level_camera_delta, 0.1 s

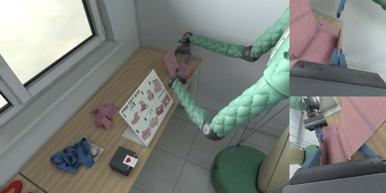R 204 938 1335, -40 62 -68, -81 11 58, 110. L 227 1001 1198, 50 40 77, 86 -12 -50, 1. Base. Camera 1802, -7 70 71, 100 10 0

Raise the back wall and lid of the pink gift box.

R528520481495494512500 L502501499500501501499 B500500500
